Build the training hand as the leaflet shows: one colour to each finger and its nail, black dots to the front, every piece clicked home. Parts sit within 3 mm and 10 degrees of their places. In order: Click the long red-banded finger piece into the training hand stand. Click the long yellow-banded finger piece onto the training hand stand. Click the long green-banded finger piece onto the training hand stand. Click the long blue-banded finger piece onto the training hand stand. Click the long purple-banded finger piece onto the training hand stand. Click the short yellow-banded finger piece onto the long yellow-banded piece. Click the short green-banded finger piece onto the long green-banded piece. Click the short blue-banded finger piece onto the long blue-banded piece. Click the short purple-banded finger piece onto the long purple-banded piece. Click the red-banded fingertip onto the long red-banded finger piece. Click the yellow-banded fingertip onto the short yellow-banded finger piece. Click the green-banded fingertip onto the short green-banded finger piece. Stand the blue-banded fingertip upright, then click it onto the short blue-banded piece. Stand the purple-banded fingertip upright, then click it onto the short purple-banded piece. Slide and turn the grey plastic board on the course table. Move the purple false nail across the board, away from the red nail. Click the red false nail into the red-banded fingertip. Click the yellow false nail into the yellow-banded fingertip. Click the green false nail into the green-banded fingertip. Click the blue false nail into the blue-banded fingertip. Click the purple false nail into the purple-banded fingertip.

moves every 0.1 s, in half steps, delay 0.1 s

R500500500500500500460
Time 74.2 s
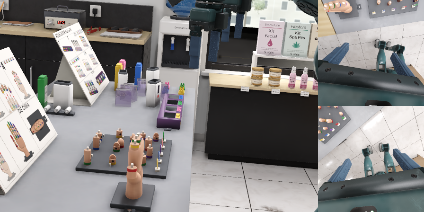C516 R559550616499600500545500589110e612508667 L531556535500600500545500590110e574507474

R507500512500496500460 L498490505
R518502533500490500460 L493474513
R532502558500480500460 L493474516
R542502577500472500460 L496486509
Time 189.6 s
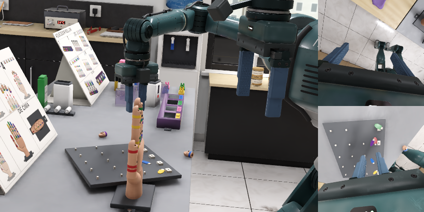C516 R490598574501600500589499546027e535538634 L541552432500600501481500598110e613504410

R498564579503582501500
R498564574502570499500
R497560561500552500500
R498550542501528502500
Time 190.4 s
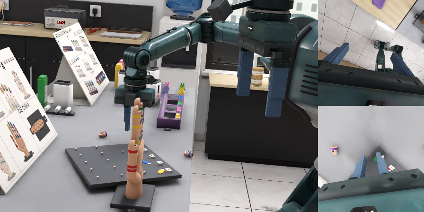C516 R489620596500600500597500474027e544546645 L541552432500600500481500598110e613505410

R500500500
R505494497498496501500
R518478490494488501500
R531470485485476501500
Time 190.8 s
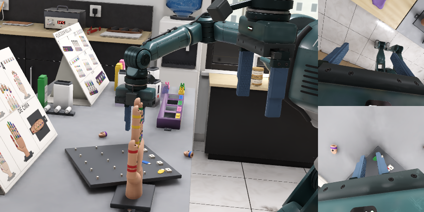C516 R490619596499600499597500477027e544546645 L541552432500600500481500598110e613505410

R540478481476464502500
R544490476469454501500e540500528
R544496476468450499500e537504525
R543498479467450498500e528510519
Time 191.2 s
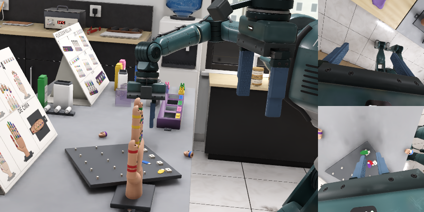C516 R499614591502598478599500510027e553546652 L541552432500600500481500598110e613504410

R542502481467452493500
R542502481467450491500
R542502481470450487500
R543504483471450484500
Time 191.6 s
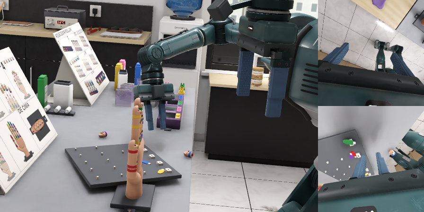C516 R508615588517591462591500541027e556548654 L541552432500600500481500598110e613504410

R546506484472450481500
R549508485475450479500
R553514485476450477500
R551522485480456479500
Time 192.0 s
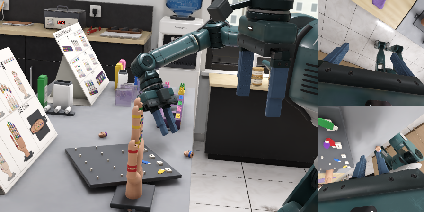C516 R518616584545578457570499571027e552551651 L541552432500600500481500598110e613504410

R539532488488474486500
R525532491494488494500e488506491
R513518495499496498500
hold
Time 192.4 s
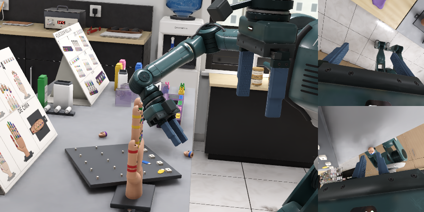C516 R525622582559570460556500583027e547554647 L541552432500600500481500598110e613504410

R500500500
hold
R502504499
R509512495
R516518491
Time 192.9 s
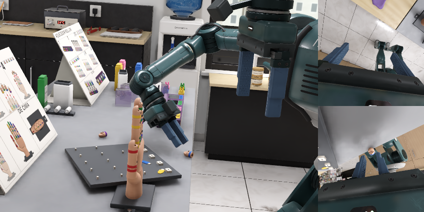C516 R525623582558571460557500582027e547554647 L541552432500600500481500598110e613504410

R518522490
R518520490
R515518490
R511514492
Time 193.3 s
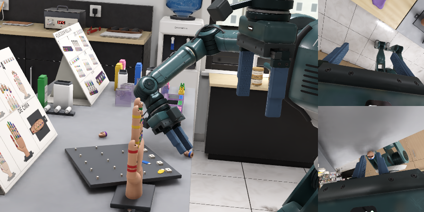C516 R529627580559571460556500583027e547555647 L541552432500600500481500598110e613504410

hold
R502502499
hold
hold
R500500500500500500473
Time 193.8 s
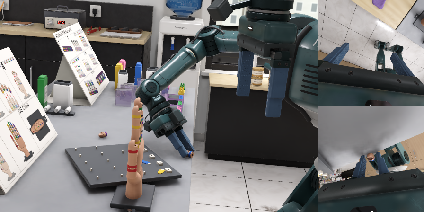C516 R530629579559571460557500582027e547556647 L541552432500600500481500598110e613504410

hold
hold
hold
R500496500
